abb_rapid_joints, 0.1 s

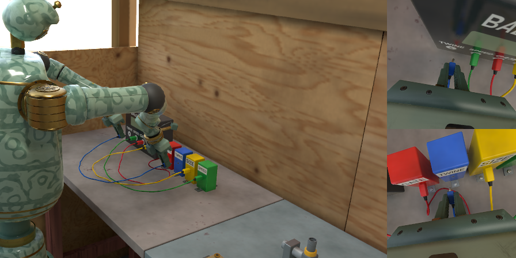R joints 96 1 -125 72 -123 58 -111, 575 -7 58, 43 1 -90, 1 -100 0, 14. L joints 89 54 -113 89 79 -51 64, 566 354 58, 42 1 -91, 2 -100 0, 14. Torso joints 390. Base. Camera -307 -1327 752, 57 75 -33, 81 -59 6
T_ROB_R: MoveAbsJ [95.6,0.9,-125.4,71.8,-122.7,58.5,-111.2], vmax, fine, tool0;
T_ROB_R: g_MoveTo 13.8;
T_ROB_L: MoveAbsJ [89.5,54.0,-113.0,88.6,79.5,-51.4,63.6], vmax, fine, tool0;
T_ROB_L: g_MoveTo 13.8;
Set_torso [389.7];
Set_base [0.0,0.0,0.0];

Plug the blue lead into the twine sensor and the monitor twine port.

T_ROB_R: MoveAbsJ [95.2,1.4,-125.3,70.6,-121.9,57.9,-112.7], vmax, fine, tool0;
T_ROB_R: g_MoveTo 0.0;
T_ROB_L: MoveAbsJ [89.4,53.8,-112.7,86.8,81.0,-50.7,60.6], vmax, fine, tool0;
T_ROB_L: g_MoveTo 0.0;
